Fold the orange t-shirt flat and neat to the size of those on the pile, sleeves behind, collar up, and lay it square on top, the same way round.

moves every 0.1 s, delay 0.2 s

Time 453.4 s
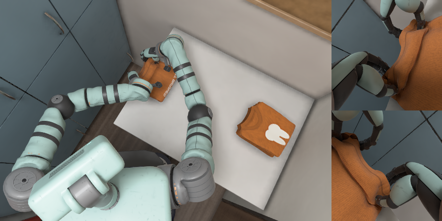C577 R484783373501600500405501530032t512518604i518563605m503562605e533749301 L469784347500600500550500413033t512483604i518437605m503437605e408732306

hold
Rt500499500
hold
R500498499t500498500 L499499499
R499498499e506494504
Re516487507 L500499499
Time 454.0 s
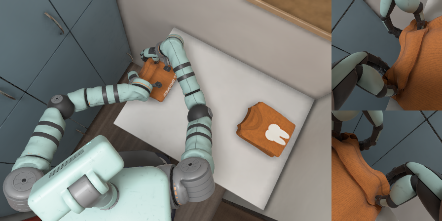C577 R484783373501600500405501530033t512517604i518563605m503562605e533749301 L469784347500600500550500413034t512483604i518437605m503437605e408732306

R500499499t501498500e520482509 L500499499
Rt501498500e519480509
Rt501498501e517479510 Lt501501501
R500499499500500500500t500495501i500503500m500504500e514479510
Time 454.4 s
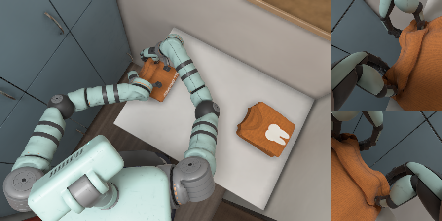C577 R484783373501600500405501530034t513516604i518563605m503562605e541742304 L469784347500600500550500413034t512484604i518437605m503437605e409732306

R499500500500501498500t500488500i500509500m500509500e506486507
R498500501501503497500t500481499i500514500m500514500e498494504 Lt501501500
R497499501501503496500t500480498i500512500m500512500
R497499500501503496500t500484498
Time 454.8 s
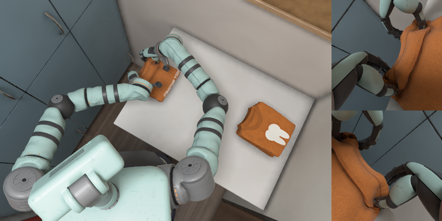C577 R484783373504600500405503532051t513507605i518571605m503570605e545735307 L469784347500600500550500413034t512484605i518437605m503437605e408732306

R496500500501503496500
R496499501501503496500
R497499501501503496500t501500500 Lt501501500
R497499501501503496500t500502500
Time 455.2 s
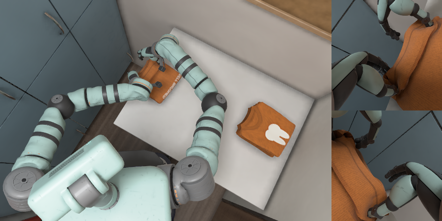C577 R483784374510599501407509536073t513492603i518577605m503578605e544734308 L469784347500600500550500413034t513484605i518437605m503437605e409732306

R496499501501503496500t500504501
R496499501501503495500t500506501
R496499500501503495500t500507501
R497499500500503496500t500507501
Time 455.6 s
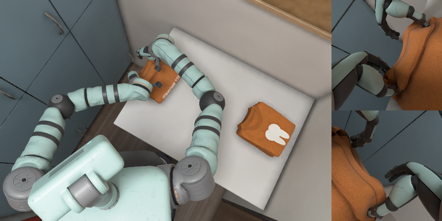C577 R482784375517599502410515541070t513495604i518577605m503578605e541733310 L469784347500600500550500413034t513484605i518437605m503437605e409732306

R498500500499502496500
R499500500498501495500t499504500
R499501499498501493500t499503500
R499502499497501492500
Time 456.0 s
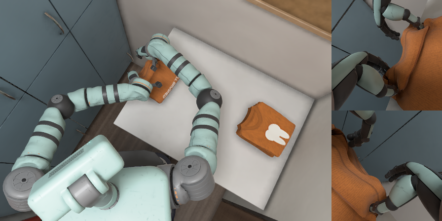C577 R481785375524597499413522543064t513501604i518577605m503578605e538732311 L469784347500600500550500413034t513484605i518437605m503437605e409732306

R499501500496501492500 Lt500501500
R499502499496501491500
R499502499496501489500t500500501
R499502499495501489500
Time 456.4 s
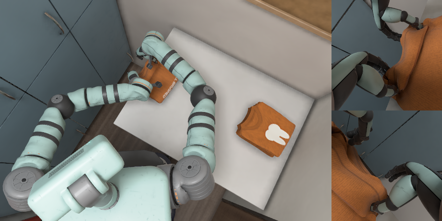C577 R482786375536593493417535543063t512503604i518577605m503578605e532729314 L469784347500600500550500413034t513484604i518437605m503437605e409732306

R499503499495501489500
R500503499495501489500
R500502499496501489500t500500499
R500502499496501490500t500499499
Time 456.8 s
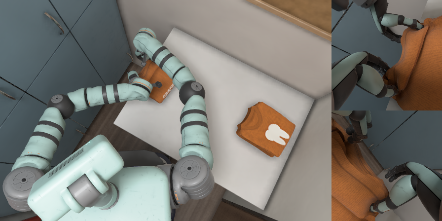C577 R482788375551585485425552541063t512502605i518577605m503578605e521726316 L469784347500600500550500413034t513484604i518437605m503437605e409732306

R500503499496501491500
R500502498497501492500
R501500497498501493500t501500500
R502499497498500495500
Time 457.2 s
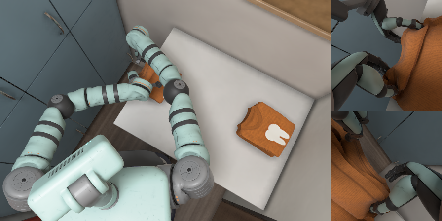C577 R482789375562576479434565538064t512501604i518577605m503578605e506723316 L469784347500600500550500413034t513484604i518437605m503437605e409732306

R501498497499500497500
hold
hold
hold
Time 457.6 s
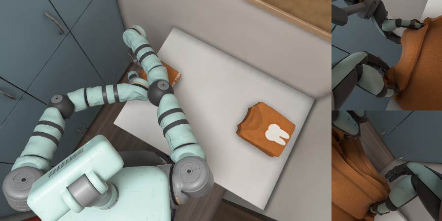C577 R483789375566572477437569537065t513501604i518577605m503578605e496720314 L469784347500600500550500413034t513484604i518437605m503437605e409732306

hold
hold
R502498497
hold
Rt500501501
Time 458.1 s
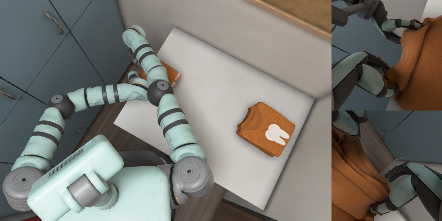C577 R483790375566572478438569537065t513501604i518577605m503578605e496720314 L469784347500600500550500413034t513484604i518437605m503437605e409732306

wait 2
R501497496t500503500i500497500m500497500e508502503 Lt500500501
R502496496t500508499i500491500m500491500e514503504 Lt500500501
R503497496t500509499i500488500m500488500e512503503
R503496496t500510499i500488500m500488500 Lt500500499
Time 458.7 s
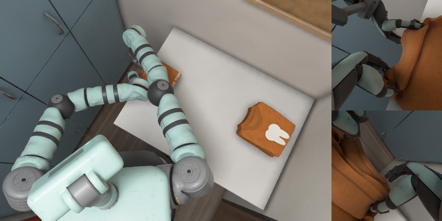C577 R483789375566572478438569537061t513502605i518576605m503576605e500720315 L469784347500600500550500413034t513484605i518437605m503437605e409732306

R503496496t500506500i500495500m500495500 Lt500500499
R502496496500500499500t500505500i500496500m500496500
R502497496t500504500
R502497496t500504500
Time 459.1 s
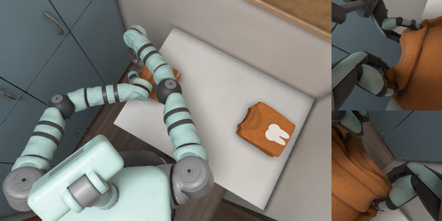C577 R484788375566572477438569537041t513511604i518564605m503564605e504721316 L469784347500600500550499413034t513484604i518437605m503437605e409732306

R502496496499500500500i500498500
R503496497t501510499i500493499m500497500
R502496497t501517497i500488498m500494499
R502497497t501517497i500489498m500493499
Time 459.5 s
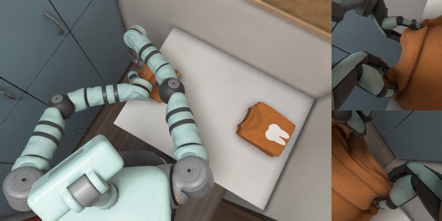C577 R485788374566571477438570537036t513514604i518562605m503563605e506721317 L469784347500600500550500413034t513484604i518437605m503437605e409732306

Rt500509498i500494499
R501498497t500503500m500497500
Rt500500501i500500501
Rt500499501i500500501 Lt500501501
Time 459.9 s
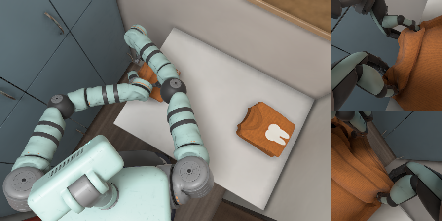C577 R485787374566571477438570537016t513525603i518552604m504556604e508721317 L469784347500600500550500413034t513484604i518437605m503437605e409732306

hold
Rm500499501
Rt500502500i500499500m500498501
R501498498502500503500t501505499i500497499m500497500
R502496497503499506500t501506499i500496499
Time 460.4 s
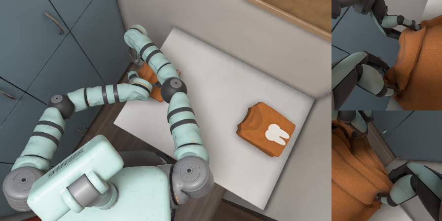C577 R485787374566571477438570537018t512523604i518552605m504554605e508721317 L469784347500600500550500413034t513484605i518437605m503437605e409732306

R503494497503499507500m500498499
R502494497503499508500
R502494498504500508500i500496499 Lt500500499
R502494498504500507500m500499500 Lt501500499
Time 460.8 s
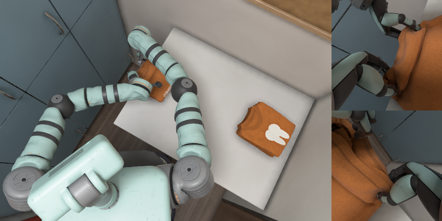C577 R485786374559578481431561539013t513526604i518552605m504552604e520723317 L469784347500600500550499413034t512484605i518437605m503437605e409732306

Rt500503499i500496499m500499500
R501498498500500502500i500496499
Rm500499500
hold
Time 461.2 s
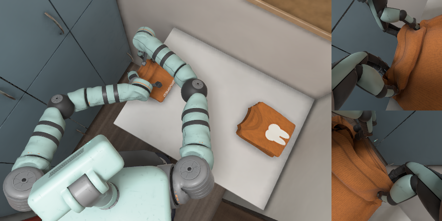C577 R486785373554583484427555541011t513528603i518551605m504551604e526724317 L469784347500600500550500413034t513484604i518437605m503437605e409732306

hold
Lt500500501
Rt500502500m500499500
hold
hold
Rt500503499i500496499
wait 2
R500497498501499501500m500499500
R500496498501499502500
R501495499501500503500
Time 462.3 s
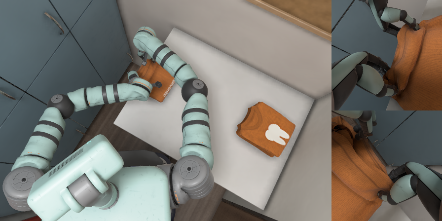C577 R486785373553583484427554541010t513528603i518551605m504551605e527724317 L469784347500600500550499413034t513484605i518437605m503437605e409732306

R501494499502500504500i499496499
R500495499502499505500t500504499i499496499m500498499 Lt501500499
R500495499503499506500t501505499
R501494498503499508500t501506499i500496499m500498499
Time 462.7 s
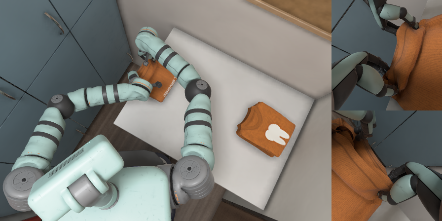C577 R486783373549586487424549542008t513529603i518548604m504550605e531724316 L469784347500600500550500413034t512484605i518437605m503437605e409732306

R502494498503498509500t501507498i500495498m500498499
R501496498503498509500t501508497i500494498m500497499
R501496498503499508500t501509497i500493498 Lt500500501
R502497498502499507500t501510497i500493498m500497499
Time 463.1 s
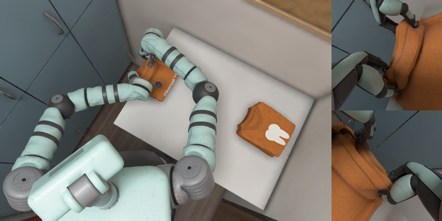C577 R486782373538592492417538542006t513530603i517548604m504549604e538726314 L469784347500600500550500413034t513484604i518437605m503437605e409732306

R501497498502499505500t501511497i499492497m500497499
Rt501512496i499491497m500496499
Rt501514495i499490496
Rt502515494i500489495m500495498
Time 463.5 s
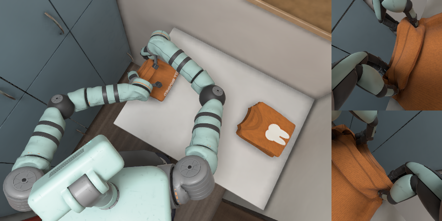C577 R486781373530595496414529542005t513530603i517548605m503548604e542728312 L469784347500600500550500413034t513484605i518437605m503437605e409732306

Ri500488495
hold
hold
Rm501495498
Lt501501500
R498499500
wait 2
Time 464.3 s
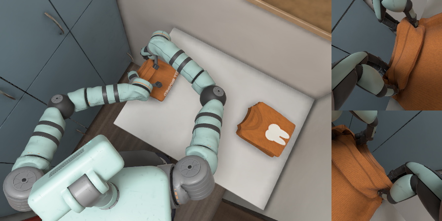C577 R486781373530595496414529542004t514531603i519547605m504547604e542728312 L469784347500600500550500413034t513484605i518437605m503437605e409732306

hold
R500498499500497505500 L499497500500499500500t500503500i500498500m500498500
R501498499500495509500 L498495501499497499500t500510500i500492501m500492500
R502499498500494510500 L498494501499497499500t500517499i500487500m500487500
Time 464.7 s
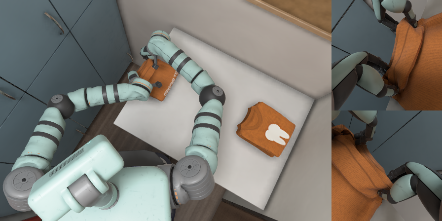C577 R486781373529596496413528541004t514531603i519547605m504547604e542728312 L469784347500600500550499413034t513484605i518437605m503437605e409732306

R501499498501494510500t501515494 L498493501499497500500t501519499i500487500m500487500
R501499498501494509500 L498493501499497500500t500509500
R501498499500494509500 L498494501499497499500t500501500
R500499499500494510500 L498496502498497498500i500499500
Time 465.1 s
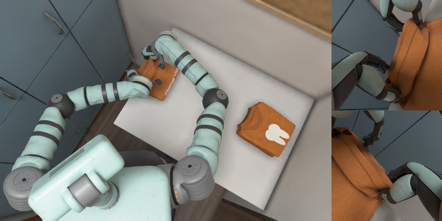C577 R486781373514599499407514533004t514531603i519547605m504547604e545731309 L468782348501600498554498416064t513501604i518424605m503425605e409731306

R500499499501494509500 L497498503496497497500
R500499499500497505500 L497500502495496496500t500499500
R500498499500499502500 L497500502496496496500
L497499502496497497500
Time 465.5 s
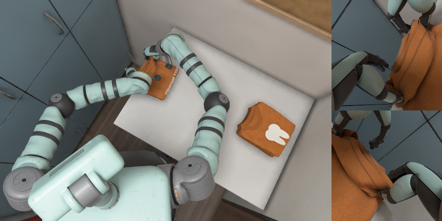C577 R486782373501600500403501525004t514531603i519547605m504547604e546734308 L468781350505600493558491419065t513499604i518422605m503422605e409730306

L497500502496497497500
L497500503496497496500
L497500503496497496500
L498500501496497496500
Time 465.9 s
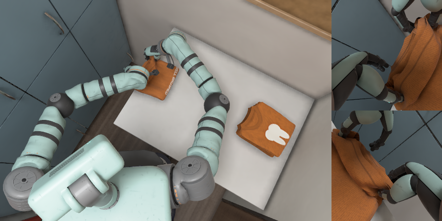C577 R486781373500600500403500524004t514531603i519547605m504547604e546734308 L467782351511599487561483423065t513499604i518422605m503422605e408730306

L498501500496498496500
L498502499495499496500
L498502499494499495500
L498502499493498493500
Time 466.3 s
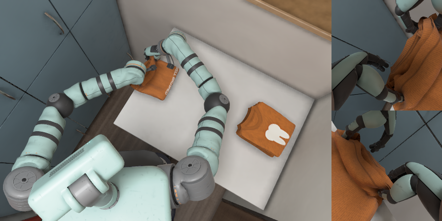C577 R486781373500600500403500524004t514531603i519547605m504547604e546734308 L467783352517597481563474426065t513499604i518422605m503422605e408731306

L498503499492497492500
L498504499491498492500
L499505499491498491500
L499504498491498491500
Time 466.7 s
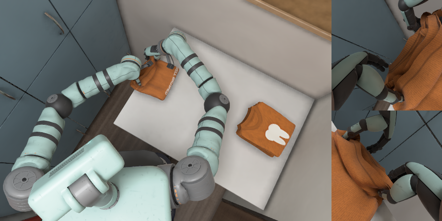C577 R486781373500600500403500524004t514531603i519547605m504547604e546734308 L466785351528591470562459433065t513499604i518422605m503422605e406732306

L499504498491498492500
L499504498492499492500
L500504498493499493500
L500504498494499494500
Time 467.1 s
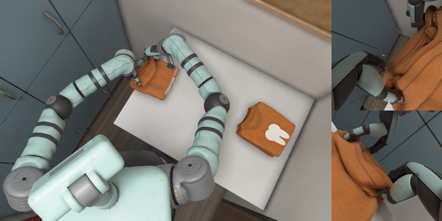C577 R486781373500600500403500524004t514531603i519547605m504547604e546734308 L467787351540582458557442441065t513499604i518422605m503422605e406734305

L500503498495499494500
L500502498495499495500
L499501498496500496500
hold
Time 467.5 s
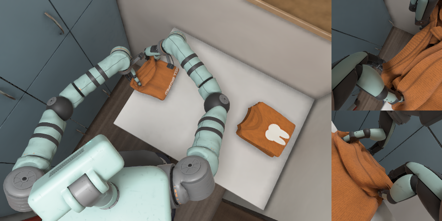C577 R486781373500600500403500524004t514531603i519547605m504547604e546734308 L467789350548573452552432448065t513499604i518422605m503422605e407735304

hold
hold
L500498498500499500500t500494500i500505500m500505500
L501497497t500488500i500511500m500511500
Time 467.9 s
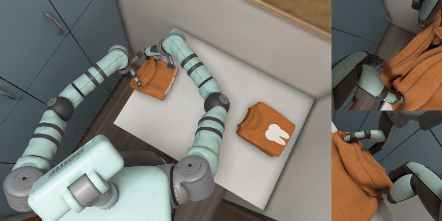C577 R486781373500600500403500524004t514531603i519547605m504547604e546734308 L467789350550571450550429450065t513499604i518422605m503422605e407735304

L501496497t500487500i500512500m500512500
L501496497500499500500t500488500i500511500m500512500
L500496497t500498500i500501500m500501500
L500496497t500492499i500505499m500502499
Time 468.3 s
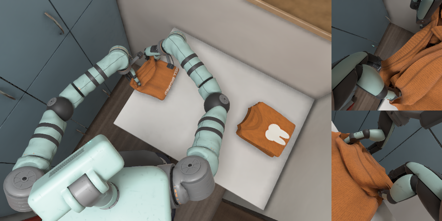C577 R486781373500600500403500524004t514531603i519547605m504547604e546734308 L468788349550571450550429451041t513488604i518434605m503434606e406735304

L500497497500499500500t500498500i500504500m500503500
L500497497t500496500
L501496498t500497500i500502500m500502500
L501496498500499500500t501488498i500507499m500504499
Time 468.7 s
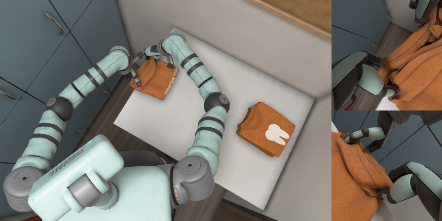C577 R486781373500600500403500524004t514531603i519547605m504547604e546734308 L469788348551571451551429451033t513484604i518439605m503438605e406735304

L501496497t500499500i500502500m500501500
L500497497t500494499i500505499m500503499
Lt500492498i500506498m500505499
L499498498t500494499i500505499m500504499
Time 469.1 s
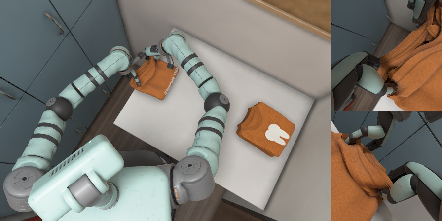C577 R486781373500600500403500524004t514531603i519547605m504547604e546734308 L469787348551571451552429452025t513479604i518443605m503440605e406735304

Lt500498500i500501500m500502500
Lt500501501i500499501
Lt500502501m500500501
Li500499501
Lm500501500
Li500501500
L500497498501499501500t500494499i500505499m500503500
L500496498502499502500t501488497i499509498m500505499
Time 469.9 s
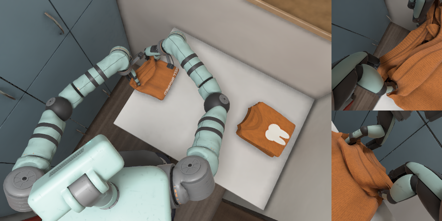C577 R486781373500600500403500524004t514531603i519547605m504547604e546734308 L469787348551571451552429452019t513476604i518446605m503444605e406735304

L500496498503500502500t502483494i499511496m500507498
L500495498503500502500t502485495i499509497m500506498
L500495498503500503500i500507498
L500496498503500503500i500507498
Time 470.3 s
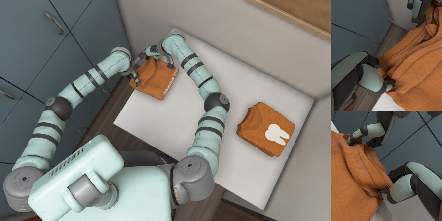C577 R486781373500600500403500524004t514531603i519547605m504547604e546734308 L469786348550573454554432450006t513469602i517452603m503450603e405735304

L500497498t501488496i500508498m500503500
hold
Lt501487495i500509497m500504499
Lt501486495i500510496m500504499
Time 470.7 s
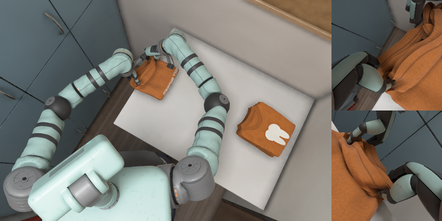C577 R486781373500600500403500524004t514531603i519547605m504547604e546734308 L470785347547576456556436448004t513468603i517453604m503452604e405734305

L500498499501501502500
L500496499503501503500m501504499
L500496498504501503500t501485494i499510496
L500496498504501504500i499511496m501505498
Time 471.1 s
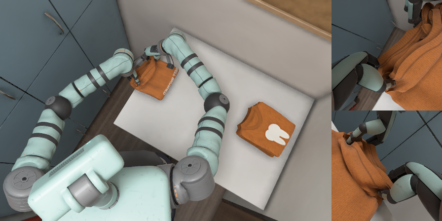C577 R486781373500600500403500524004t514531603i519547605m504547604e546734308 L470784347545578457557438446003t513468603i518453604m503452604e405734305

L500496498504500504500
L500495498503500504500
L499496499502501502500
Lt501484494
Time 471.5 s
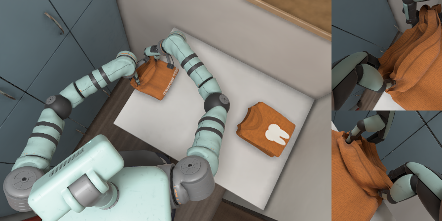C577 R486781373500600500403500524004t514531603i519547605m504547604e546734308 L470783347540583462560445442003t514469603i519453605m504453604e406733305

hold
hold
R499496498 L500496498503501501500
R500493498500501500500 L500494498505502503500
R500491498 L500492498507503503500
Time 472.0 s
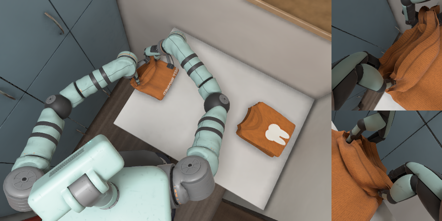C577 R486781373500600500403500524004t514531603i519547605m504547604e546734308 L470783347539584462560446441003t514468603i519453605m504453604e405733305

R501490498 L501490497508503503500
R501488498 L501489497509504504500
R501487498500501500500 L501488496510504505500
R501487498500502500500e505492502 L501487496512505506500
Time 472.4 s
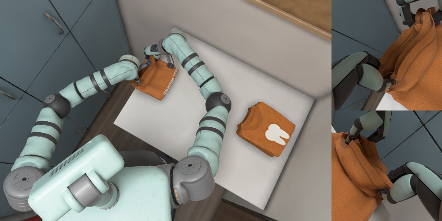C577 R487778373500600500403500525004t514531603i519547605m504547604e548732308 L470780347533590471560456433003t514468603i519453605m504453604e404731306

R502487497501502501500 L502486496512505506500
R502486496501502502500 L502485496510505506500
R503486496500503501500 L502485497507505507500i498512495
R503486496500503501500 L503485497506505508500
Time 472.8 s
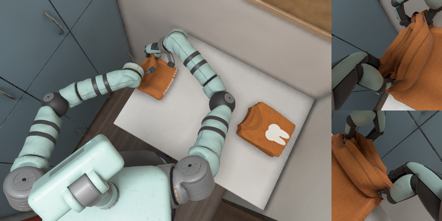C577 R488773372499600501404499528004t514531603i519547605m504547604e552730307 L471775346524596485557474422003t514468603i519453605m504453604e404729307

R503486496501503502500 L503485496505505508500
R503486496501503502500 L502484496505505508500
R503486496501503501500 L502484496505505508500
R502488496501502501500 L502485496505504507500m500505498
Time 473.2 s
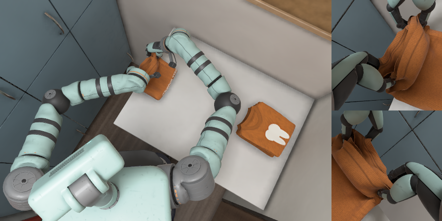C577 R489767371497600502405496532004t514531603i519547605m504547604e556728306 L472769346511599492553488416003t514468603i518453605m504453604e407724309

R502489496501502501500 L502487496505504506500
R502490496500502501500 L502488496504503505500
R503491496500502501500 L501488496503503505500e506486504
R502492496 L501490497503503504500e505484504
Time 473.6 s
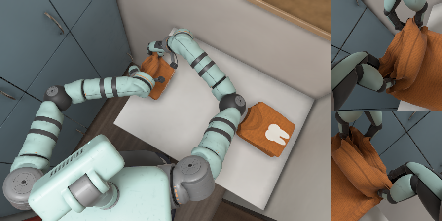C577 R490763370495600503407494536004t514531603i519547605m504547604e559727305 L473764345500600500548500412003t514468603i518453605m504453604e410720310

R501494497501501500500 L501492497502502503500e504487503
R500496498 L500495498501501502500e503493501
L499497498
hold
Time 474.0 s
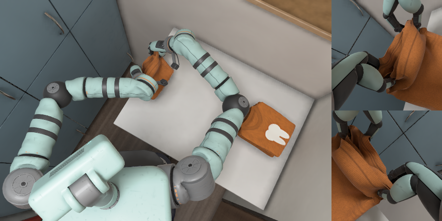C577 R491760369495600504408493538004t514531603i519547605m504547604e561726304 L473760344495600504545506411003t514468603i518453605m504453604e412714312

hold
hold
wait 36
R500496498500501500500 L499496499501501500500
R501494497501502501500 L499494498e500492502
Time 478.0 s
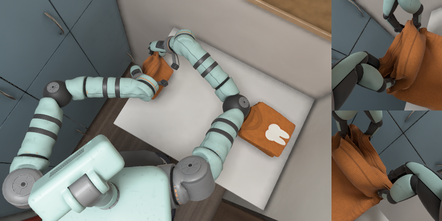C577 R491760369495600504408493538004t514531603i519547605m504547604e561726304 L473760344494600504545506411003t514468603i518453605m504453604e412713312

R501493497501502501500 L499493498501502501500e500488503
R501493496501502501500 L499492498501503502500e499489502
R502492496501502501500 L498491498501503501500
R502491496501503501500 L498490498501503501500
